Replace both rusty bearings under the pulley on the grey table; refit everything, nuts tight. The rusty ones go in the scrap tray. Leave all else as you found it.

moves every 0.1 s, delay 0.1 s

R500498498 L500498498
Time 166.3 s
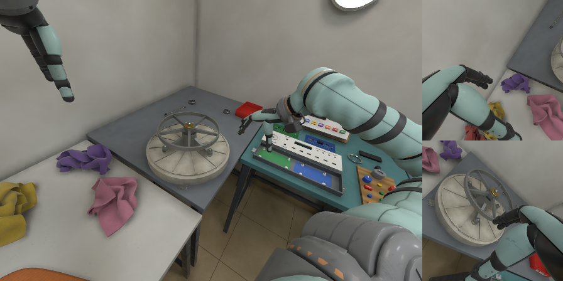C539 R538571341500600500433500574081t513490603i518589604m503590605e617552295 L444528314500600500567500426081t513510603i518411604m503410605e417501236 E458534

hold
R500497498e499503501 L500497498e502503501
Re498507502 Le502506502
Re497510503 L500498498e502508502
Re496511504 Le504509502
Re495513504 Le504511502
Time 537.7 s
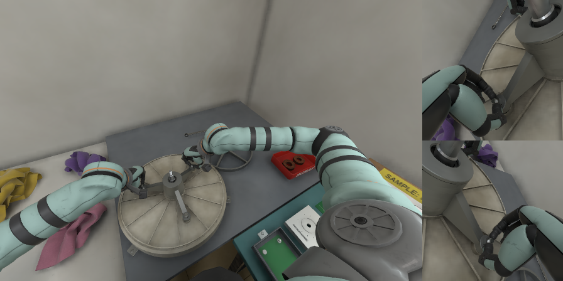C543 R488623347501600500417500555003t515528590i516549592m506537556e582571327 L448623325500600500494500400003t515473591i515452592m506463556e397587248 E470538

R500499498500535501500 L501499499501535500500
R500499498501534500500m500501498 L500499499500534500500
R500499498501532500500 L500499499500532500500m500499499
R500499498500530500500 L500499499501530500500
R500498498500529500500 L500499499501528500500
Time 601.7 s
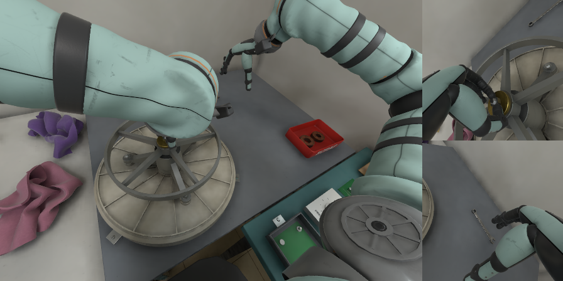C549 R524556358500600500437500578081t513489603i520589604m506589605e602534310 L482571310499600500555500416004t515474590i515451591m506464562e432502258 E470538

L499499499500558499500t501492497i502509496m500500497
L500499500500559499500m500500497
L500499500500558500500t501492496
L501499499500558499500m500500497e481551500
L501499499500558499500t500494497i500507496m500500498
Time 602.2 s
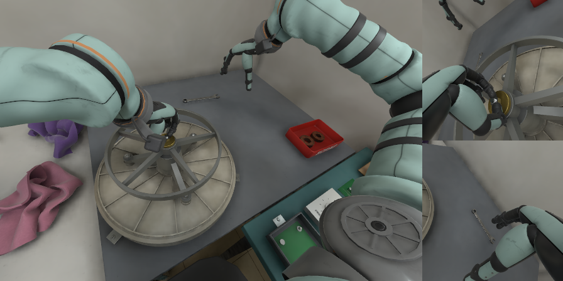C549 R524556358500600500437500578081t513489603i520589604m506589605e603534309 L483570310499600500450499413002t515473590i517451592m506464557e405527257 E470538

L501499499500558499500t500498499i500502499m500500501
L501499499500555499500t500501500i500499500
L501499499500534498500t500502500
L500499499500507499500t500502500i500498500
L499499498500477500500t499503501i500497500
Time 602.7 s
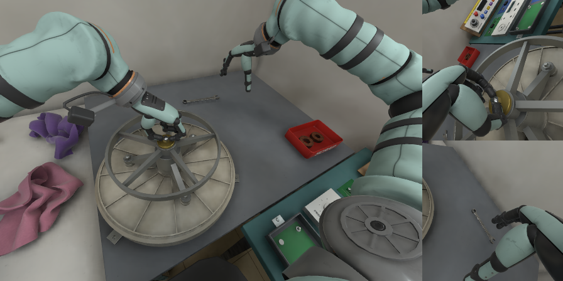C549 R524557358500600500437500578081t513489603i520589604m506589605e603534310 L483571311500600501400500491004t515474590i517450592m506464557e408545262 E470538

L499498498499453501500t499505501i500496499
L498498497500444500500t500503500e487469487
L499498498501442500500t500500499i499496500m500500501
L500498499500442499500t500499500m500500503
L500498498500442499500i499499500m500500504
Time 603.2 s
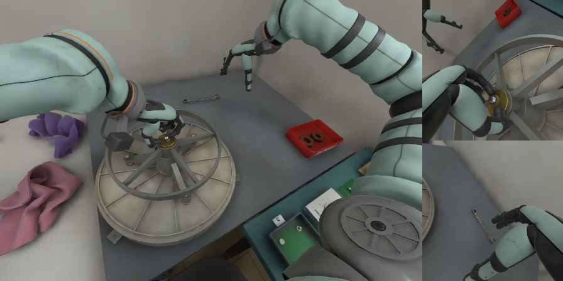C549 R524556358500600500437500578081t513489603i520589604m506589605e603534310 L483571311499600500437499422011t515478590i516445591m506464557e404530257 E470538

L499498498500441500500i499500500
L499498498500441500500t500497500i499502500m500500503
L500498497501441501500t500495500i499504501
L500498497501445501500i500505500
L500497498500466501500t500497500i500505500
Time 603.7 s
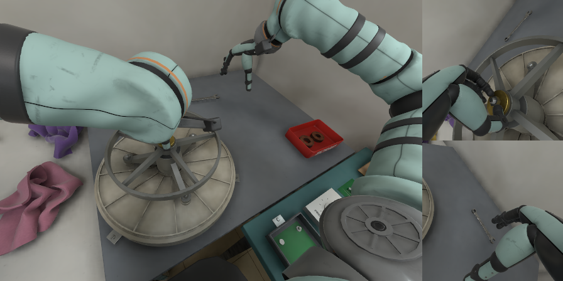C549 R524556358500600500437500578081t513489603i520589604m506589605e603534310 L483571310500600500543500410008t515475591i515446592m506464562e428504258 E470538

L499498498500488501500t500503500i501505500
L498499499500498500500i500503500
Lt500499498i500502498m500499499
L500499498500504500500t501493497i501505497m500500498
L501499498500525500500t501490496i502507496m500500497
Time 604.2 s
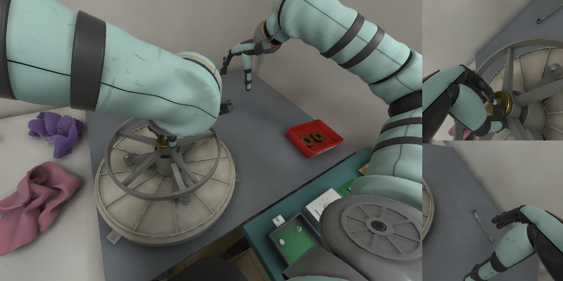C549 R524556358500600500437500578081t513489603i520589604m506589605e603534310 L482571310500600500568500427006t514476591i515452591m506464562e438499258 E470538

L501498499499547500500t501492497e443534504
L500499499499557499500t501492497i502509495m500500497
L500499500500559499500i501510495m500500497
L501499500501559499500
L501499499501558499500t501492497m500500497
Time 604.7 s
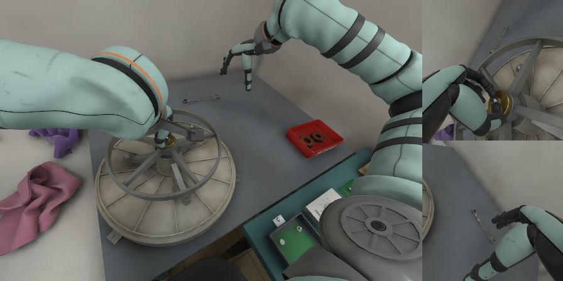C549 R524556358500600500437500578081t513489603i520589604m506589605e603534310 L483571310500600499492499400002t515472590i518451592m506464558e413517258 E470538

L501499499500558500500
L501499499500558500500t501494497i500508495
L501499499500558499500t501498499i500503499m500500501
L501499499500554498500t500501500i500499500
L500499499500534498500
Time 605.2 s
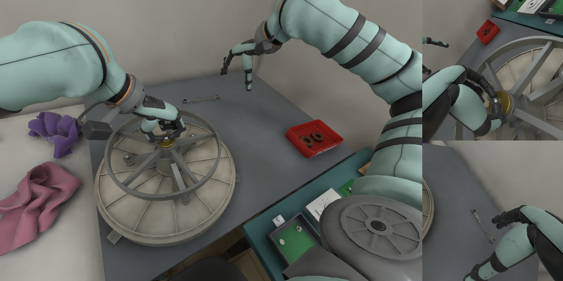C549 R524556358500600500437500578081t513489603i520589604m506589605e603534310 L483571311499600500407499463003t515473590i517452592m506464555e405540260 E470538

L500499498500508499500t499502500i500498500m500500501
L499499498500477501500t499503500i500497499
L498499498500453501500t499505500i500494500m500500501
L498498498501444500500i499495500m500500503e487468485
L499498498501443500500t500501500i498497500m500500504
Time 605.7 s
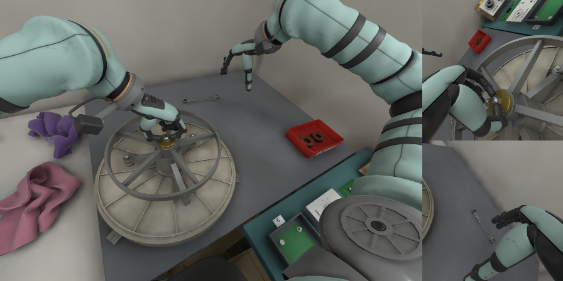C549 R524556358500600500437500578081t513489603i520589604m506589605e603534309 L483571310500600499410499456009t514477590i517447592m506464557e404538259 E470538

L500498498500442500500m500500504
L500499498500441500500
L499498498500441500500i499500500
L499498498501441500500t500498500i499503500m499500501
L499498498501441500500t500495500i500505500
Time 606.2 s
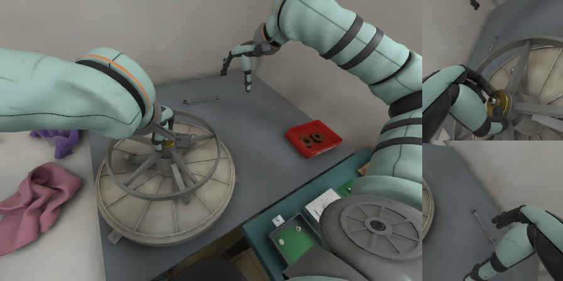C549 R524557358500600500437500578081t513489603i520589604m506589605e603534310 L483572310500600499499499400011t514478590i515445592m506464562e414513258 E470538

L500498497500445501500
L500497498500466501500i501505500
L500498498t500503500i500505500
L499499498500498500500t500503500i500505500
L499499498500503500500t500500499i500502499
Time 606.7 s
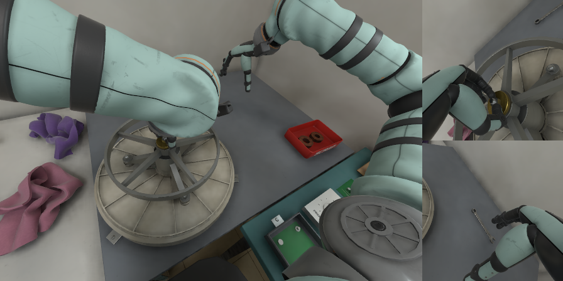C549 R523557358500600500437500578081t513489603i520589604m506589605e602534310 L482571310500600500567500426004t514474590i515450592m505464562e437499258 E470538

L500499498500525500500t501495498i501504497m500499498
L501498499500547500500t501491497i501507495m501500497
L500498499500556500500t501492497i502508495
L500499499500558500500t501492497i502510495m500500497e440555499
L500499499500558499500
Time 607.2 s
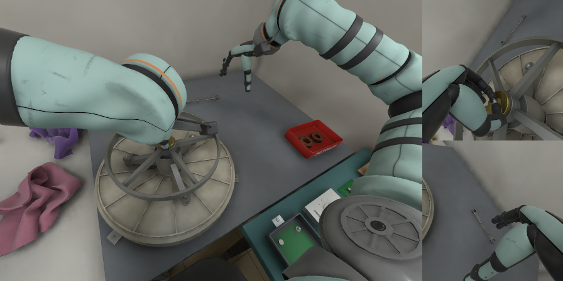C549 R523557358500600500437500578081t513489603i520589604m506589605e602534310 L482571310500600500515500401003t515473590i515451592m506464560e419509258 E470538

L501499499500559499500m500500497
L501499499500559500500
L501499499500558499500t500494498i501508496
L501499499500558499500t500498499i500503499m500500501
L501499499500554499500t500501500i500499500
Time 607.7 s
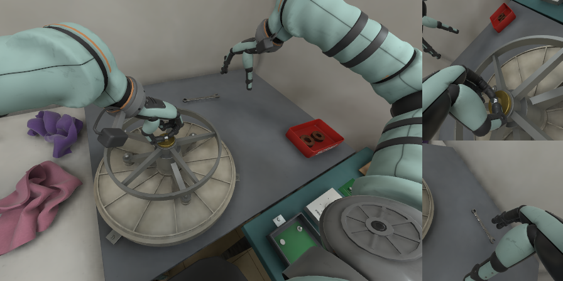C549 R524556357500600500437500578081t513489603i520589604m506589605e603534309 L483570310499600500417499444003t515473590i515452592m506464556e403535258 E470538

L501499499499534498500i500498500
L500499498499512499500t500502500i500498500
L500499498500502500500t499503500i500498499
Lt499505500i499494499m500500501
Lt499503500m500500503
